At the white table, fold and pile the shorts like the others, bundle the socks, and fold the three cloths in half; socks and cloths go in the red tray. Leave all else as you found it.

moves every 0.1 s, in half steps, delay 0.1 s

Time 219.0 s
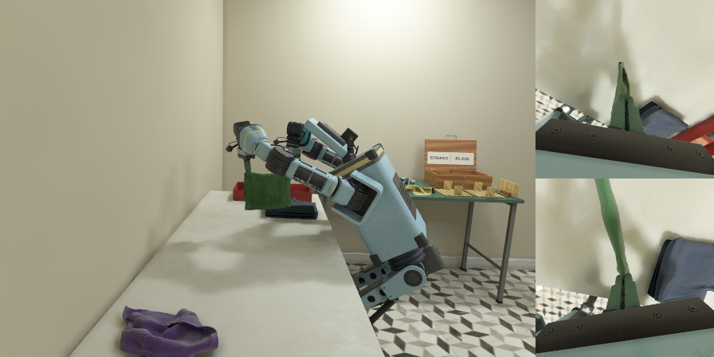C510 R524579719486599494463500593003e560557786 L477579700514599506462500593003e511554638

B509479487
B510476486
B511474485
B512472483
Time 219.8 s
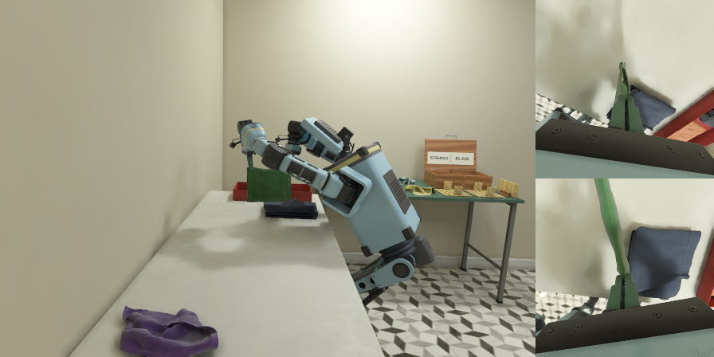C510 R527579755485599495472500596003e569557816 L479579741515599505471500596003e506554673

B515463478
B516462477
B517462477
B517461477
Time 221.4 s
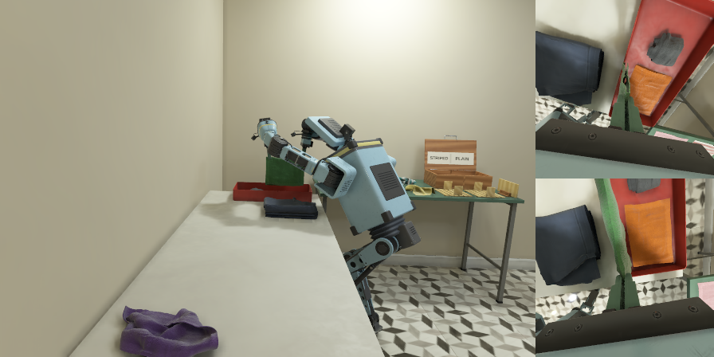C510 R553579849484599499498500600003e610557897 L503579849515599500498500600003e512554777

B511475485
B509478487
B508481489
B507484490
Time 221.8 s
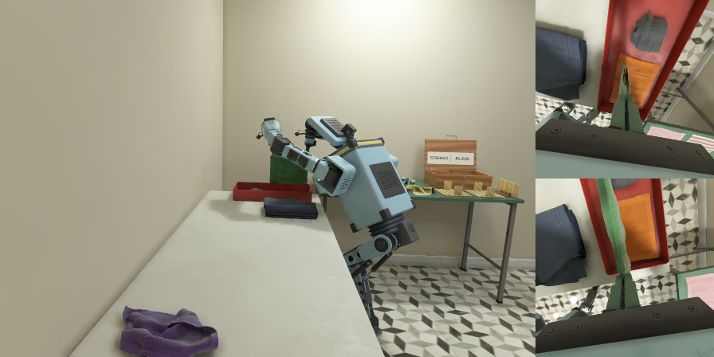C510 R560579864484599500503500600003e620557910 L510579866515599500502500600003e515554794

B506486492
B505489493
B504492495
B502496497
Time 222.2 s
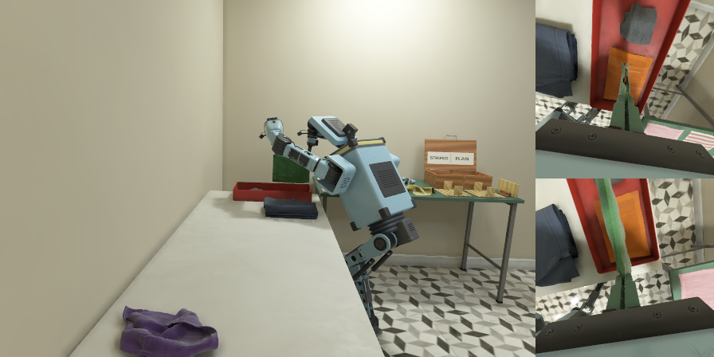C510 R564579872484599500505500600003e625557917 L514579875515599499505500600003e518554804

hold
hold
hold
hold
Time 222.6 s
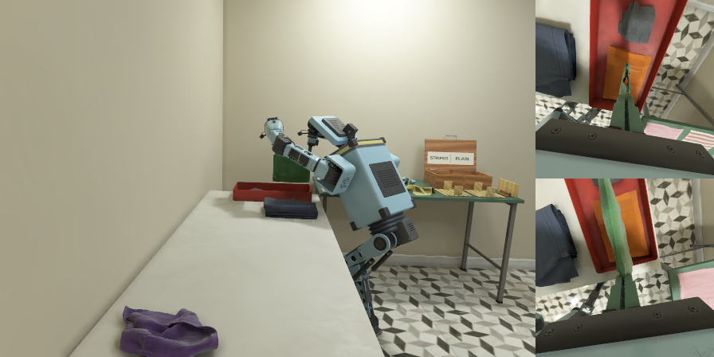C510 R564579872484599501506500600003e626557918 L514579875515599499505500600003e518554806

hold
hold
hold
hold
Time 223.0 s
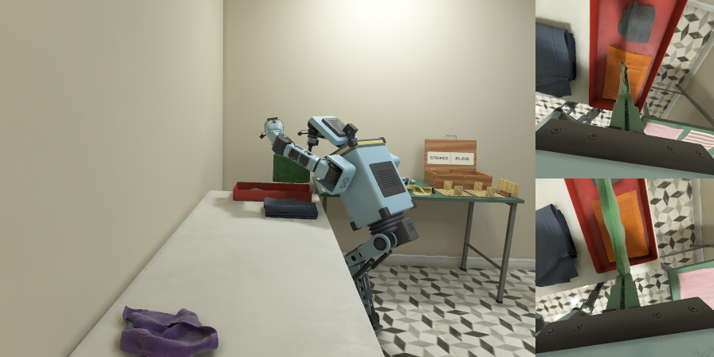C510 R564579872484599501506500600003e626557918 L514579875515599499505500600003e518554806

hold
hold
hold
hold
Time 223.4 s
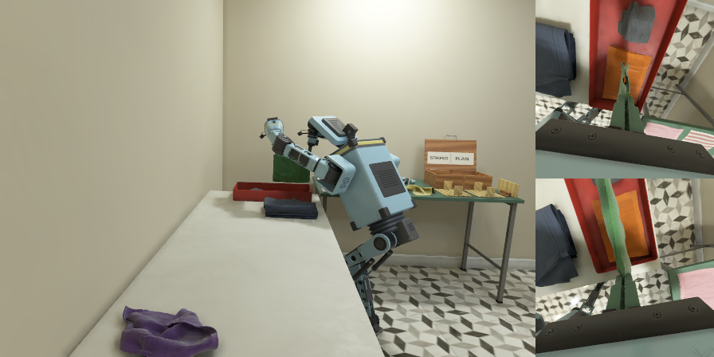C510 R564579873484599501506500600003e626557918 L514579875515599499505500600003e518554806

hold
hold
hold
hold
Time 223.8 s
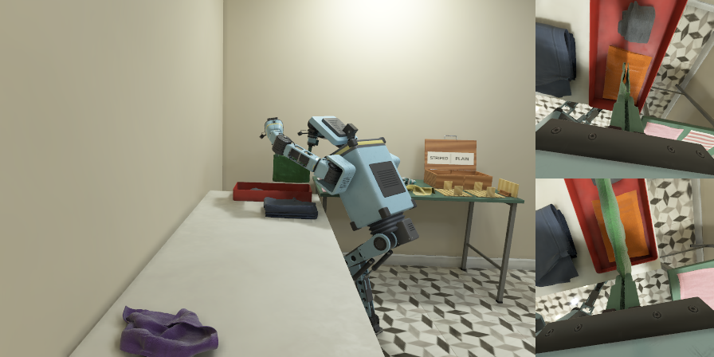C510 R564579873484599501506500600003e626557918 L514579875515599499505500600003e518554806

hold
hold
hold
hold
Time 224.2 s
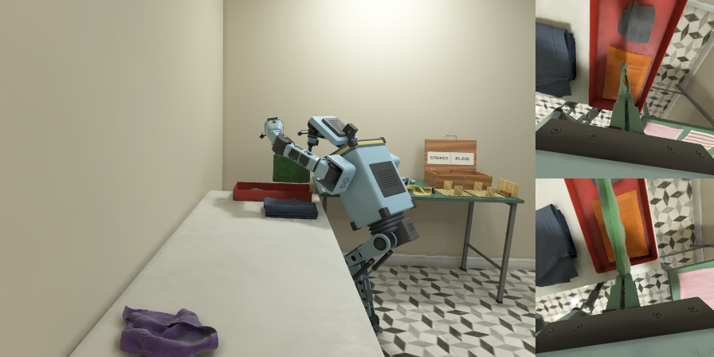C510 R564579873484599501506500600003e626557918 L514579875515599499505500600003e518554806

hold
hold
hold
hold
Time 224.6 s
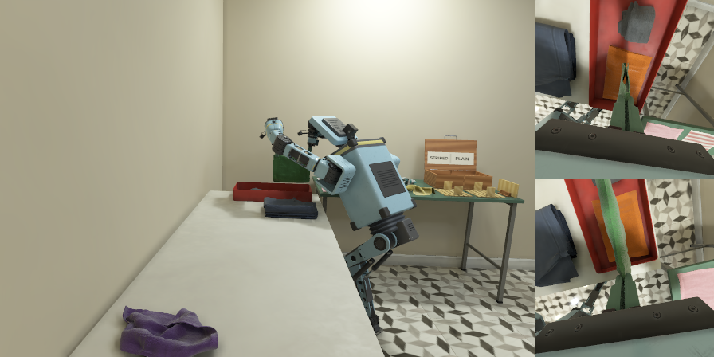C510 R564579873484599501506500600003e626557918 L514579875515599499505500600003e518554806

hold
hold
hold
hold
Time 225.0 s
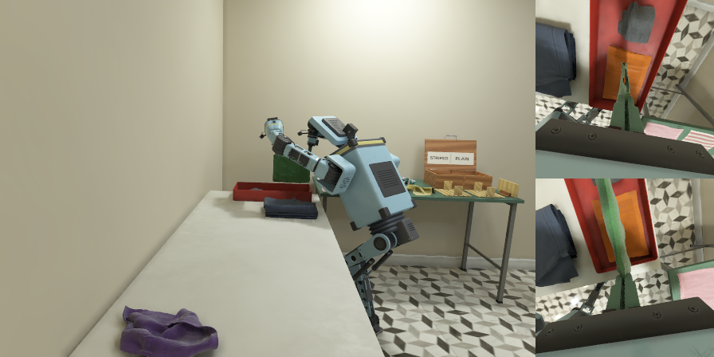C510 R564579873484599501506500600003e626557918 L514579875515599499505500600003e518554806

R495506507 L494506505
R488514515502500499500e505494502 L489514513
R484518522502498499500e510486502 L484518517503498501500
R485518523502498499500e513484503 L485520519
R486520525e511488503 L484522522
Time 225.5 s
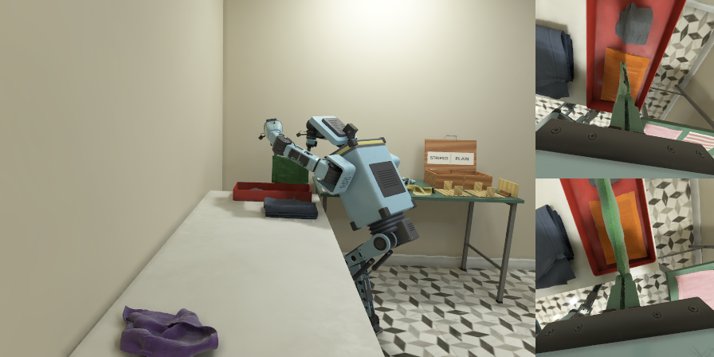C510 R562582875485599501505499600003e627556918 L512582878515599500504499600003e518555807

R485522528502500499500e507498505 L486524525503500501500
R487526531504498500500 L487526527504498503500
R492528533504498500500 L490528530504498503500
R495528534504498500500 L493528530
